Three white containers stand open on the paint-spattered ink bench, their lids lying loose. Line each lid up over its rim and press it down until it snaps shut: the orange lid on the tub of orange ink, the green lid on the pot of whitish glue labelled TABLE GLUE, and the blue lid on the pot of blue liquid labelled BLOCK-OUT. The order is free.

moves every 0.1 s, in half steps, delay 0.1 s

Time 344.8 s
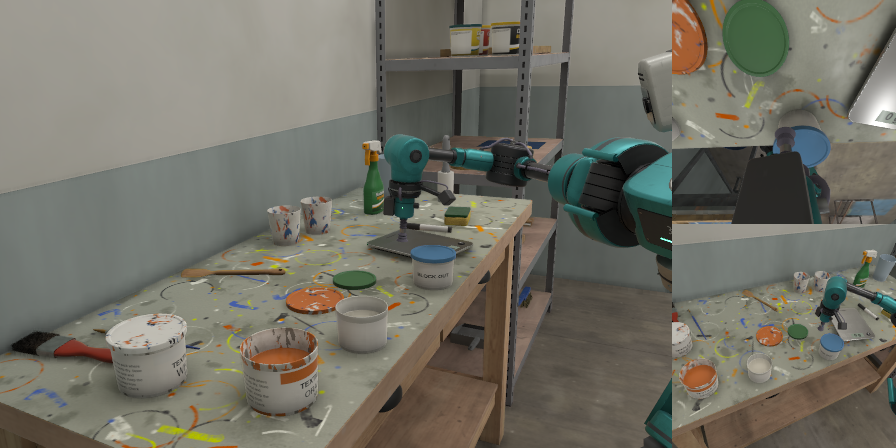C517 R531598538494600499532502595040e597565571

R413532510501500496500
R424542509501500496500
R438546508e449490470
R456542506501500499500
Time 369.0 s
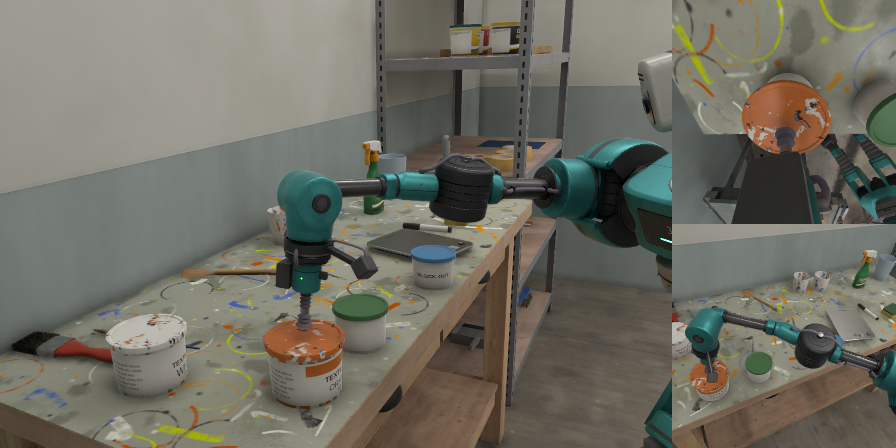C517 R488596437490599495532508595040e551557477

hold
hold
R500516500500500500460
R500528500
R499528501
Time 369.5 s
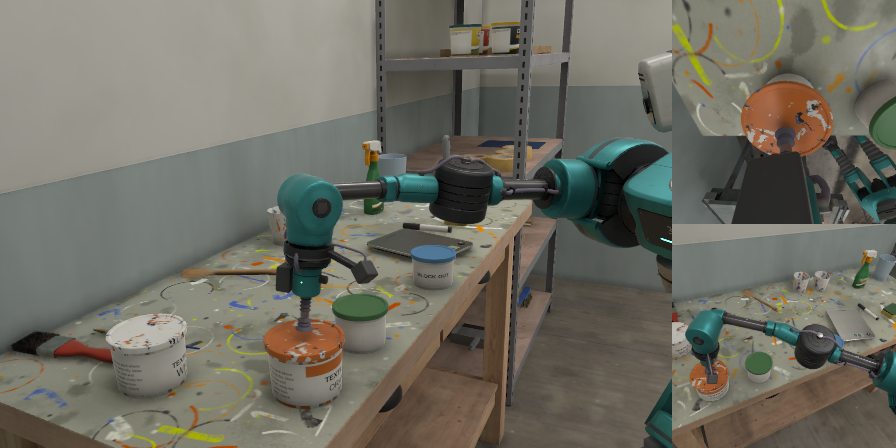C517 R488598437490599495531508595040e551558477

R497522500
R499522499
R499528499
R499538499
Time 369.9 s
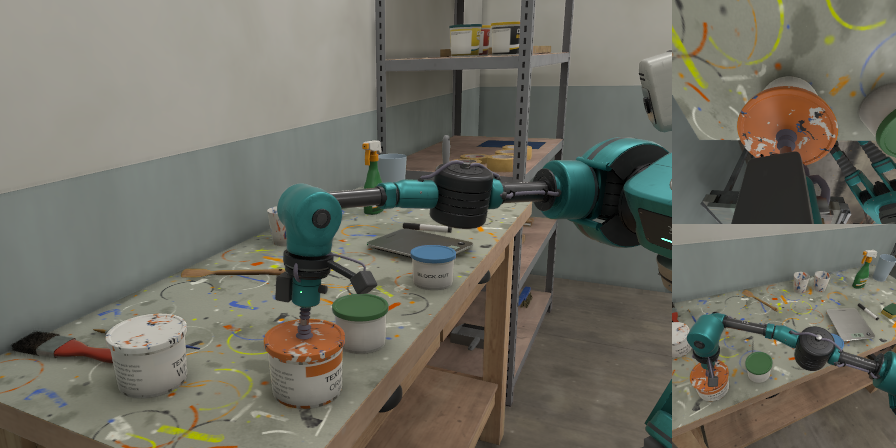C517 R487601437490599495532508595000e551560477

R499544499
R499546499
R497550500
R497552500
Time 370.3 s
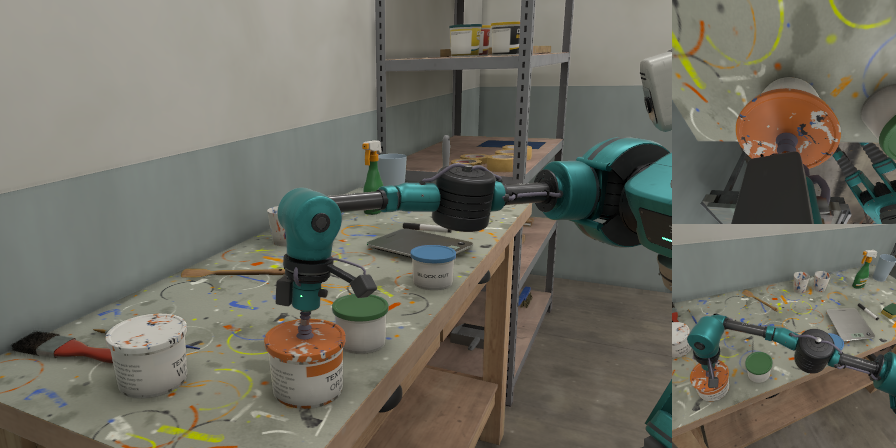C517 R487602436490599494531508595000e551561476

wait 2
R497548500
R497530500
R500510500
R500496500
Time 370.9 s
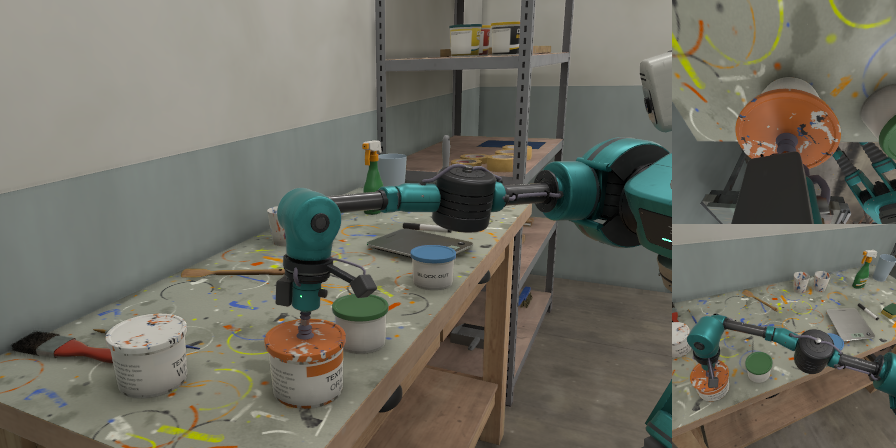C517 R487602437491599495532508595000e551561475

R499486501
R500484500
hold
hold
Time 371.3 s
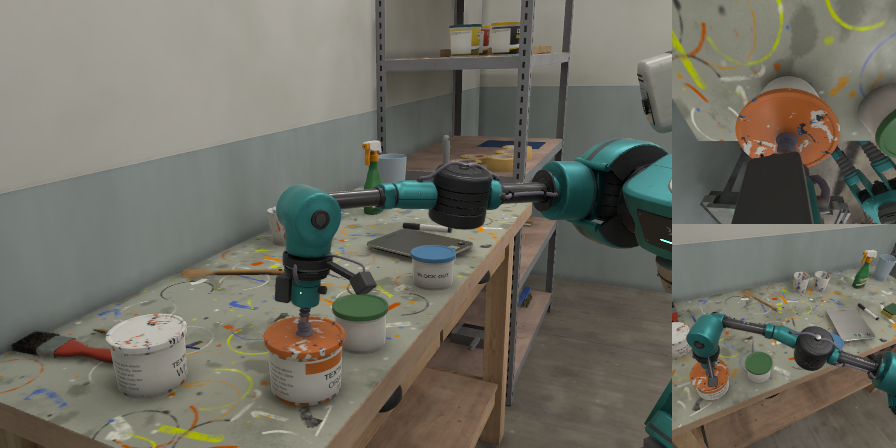C517 R487601437490599496531507595000e550559477

hold
R500506500
R500512500499500501530
R500508500
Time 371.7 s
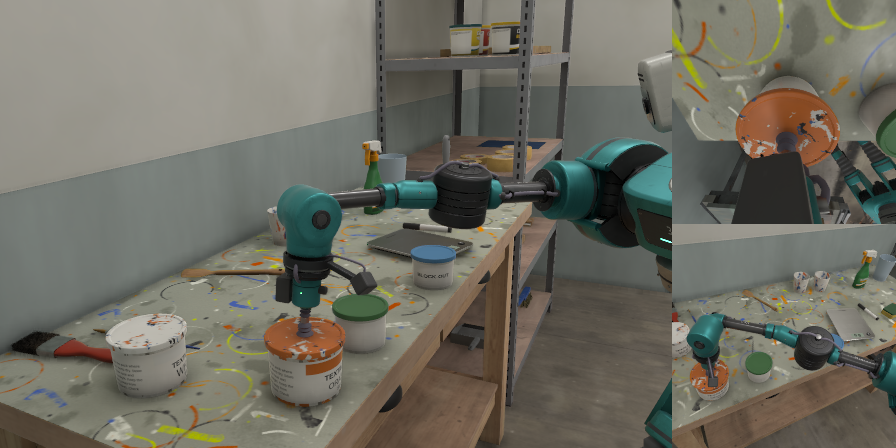C517 R487601437490599495531508595000e550560477

hold
R500504500
hold
hold
R500504500
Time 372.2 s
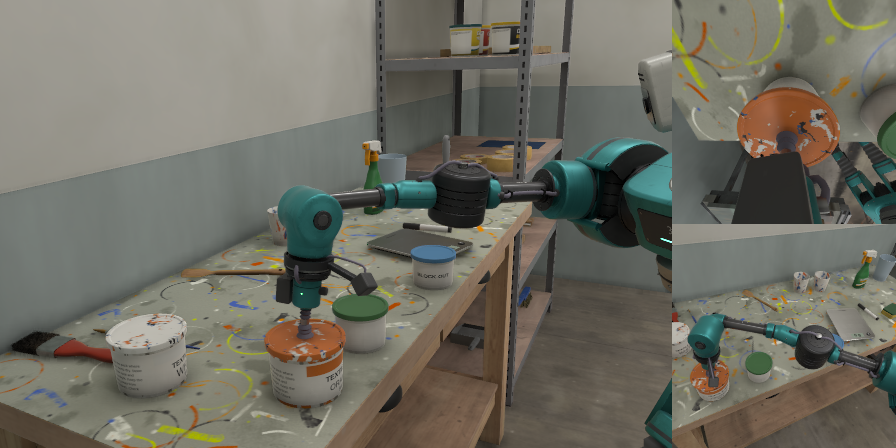C517 R487601437489599495531508595040e550560478

R500496500
R501484501
R507470504
R513456506
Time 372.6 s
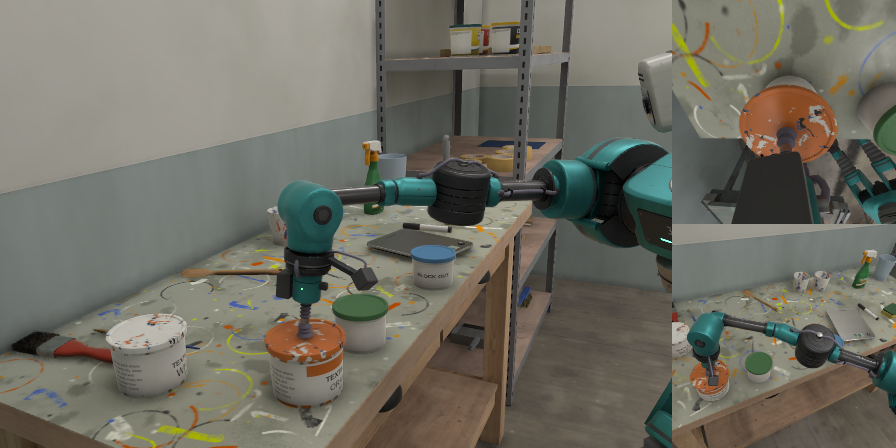C517 R488599437489599495531508595040e550559478

R523444510
R532438516
R535446518
R532462516
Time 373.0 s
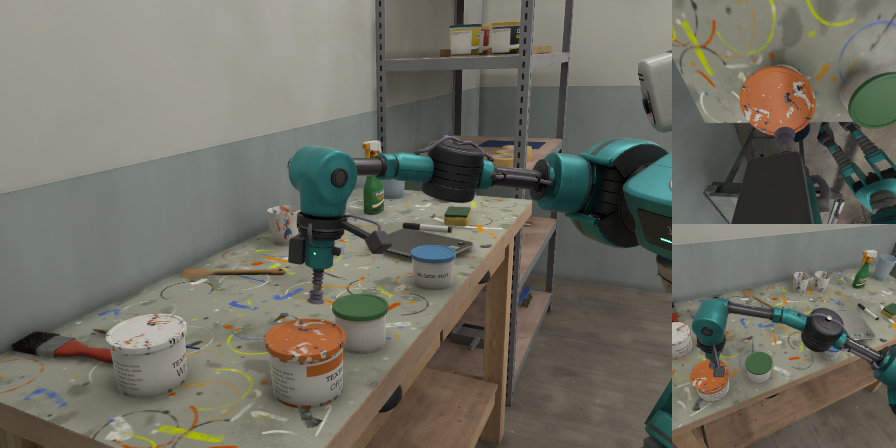C517 R493586440489599495531508595040e549552488

R520480508
R509492502
hold
R501500501
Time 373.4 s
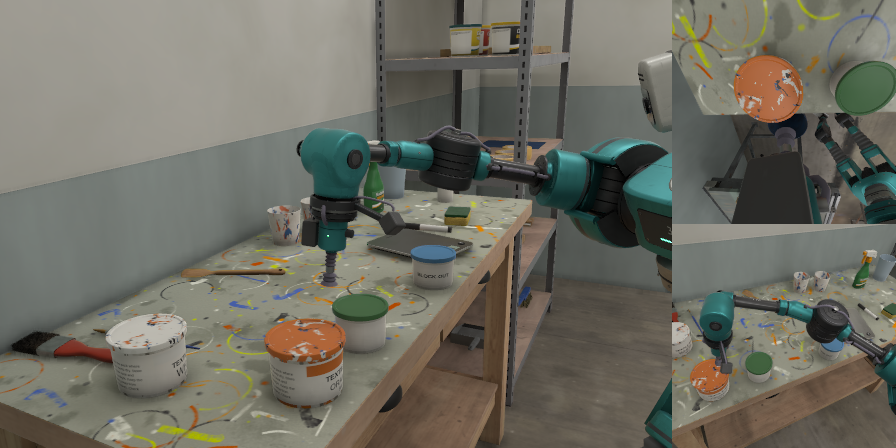C517 R497582441489599495531508595040e549548494

hold
R500500500
hold
hold
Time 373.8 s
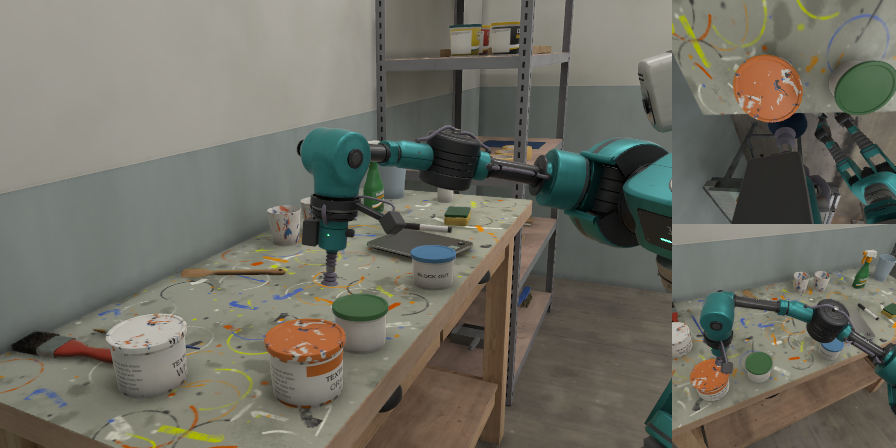C517 R497582441489599495531508595040e549548494

hold
hold
hold
hold
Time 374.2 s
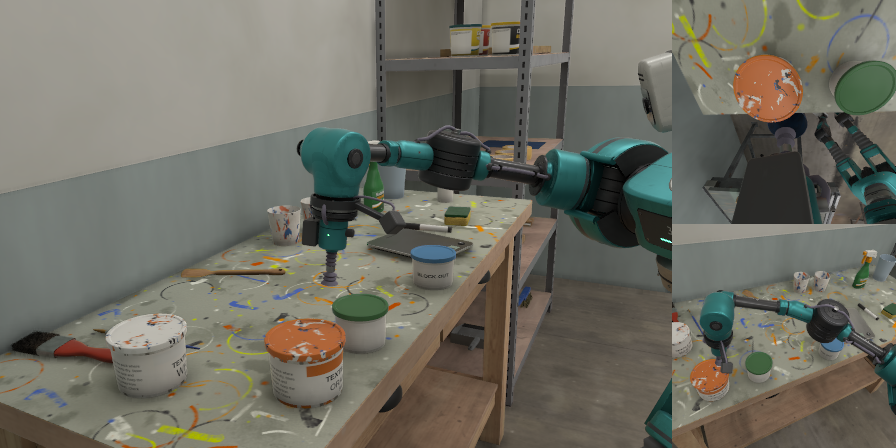C517 R497582441489599495531508595040e549548494

hold
hold
hold
hold
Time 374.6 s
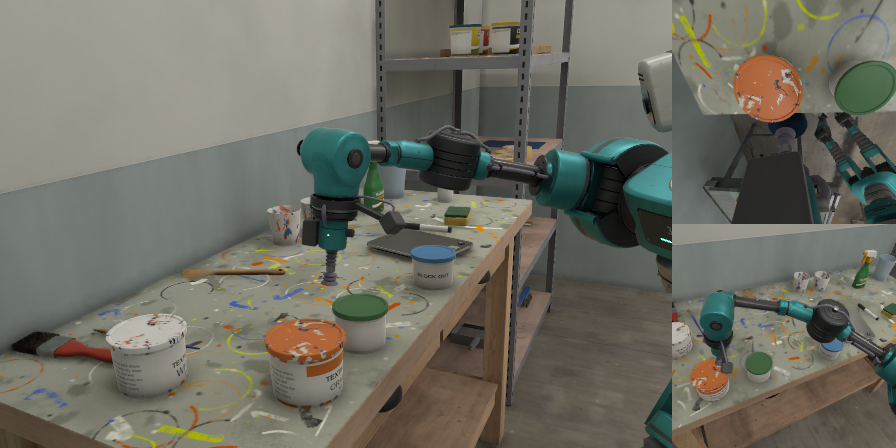C517 R497582441489599495531508595040e549548494

done
